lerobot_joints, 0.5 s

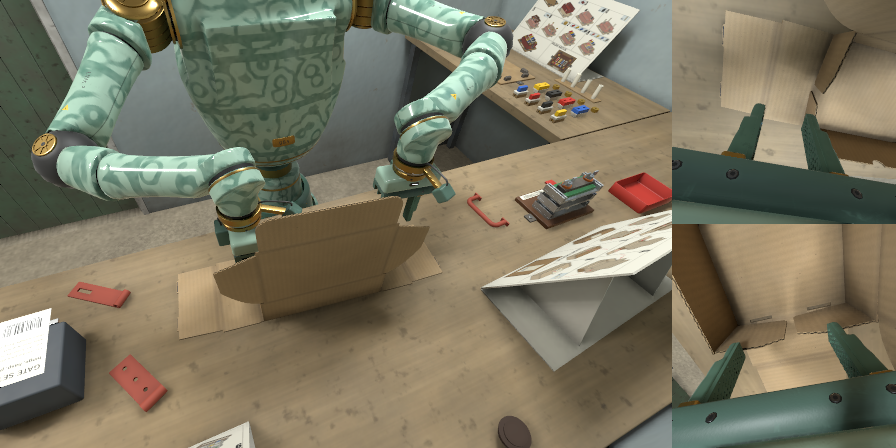R joints 67 36 -66 101 111 -123 17, 476 -172 84, -1 0 -100, 99 -11 -1, 88. L joints 97 29 -98 93 119 -97 87, 505 125 123, 0 -2 -100, -11 -99 2, 40. Torso joints 322. Base. Camera 880 -206 624, -59 31 -74, 40 91 6
{"right_j1.pos": 67.5, "right_j2.pos": 35.6, "right_j3.pos": -66.2, "right_j4.pos": 100.7, "right_j5.pos": 110.7, "right_j6.pos": -123.4, "right_j7.pos": 17.3, "right_grip.pos": 80, "left_j1.pos": 96.6, "left_j2.pos": 29.5, "left_j3.pos": -97.9, "left_j4.pos": 92.9, "left_j5.pos": 118.5, "left_j6.pos": -96.9, "left_j7.pos": 87.0, "left_grip.pos": 36, "t1.pos": 322.4, "forward.pos": 0.0, "left.pos": 0.0, "turn_left.pos": 0.0}

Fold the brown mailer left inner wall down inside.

{"right_j1.pos": 66.7, "right_j2.pos": 35.1, "right_j3.pos": -66.1, "right_j4.pos": 99.3, "right_j5.pos": 109.9, "right_j6.pos": -123.0, "right_j7.pos": 16.1, "right_grip.pos": 80, "left_j1.pos": 95.0, "left_j2.pos": 45.0, "left_j3.pos": -96.6, "left_j4.pos": 95.7, "left_j5.pos": 117.4, "left_j6.pos": -97.5, "left_j7.pos": 74.5, "left_grip.pos": 51, "t1.pos": 321.9, "forward.pos": 0.0, "left.pos": -0.1, "turn_left.pos": 0.0}
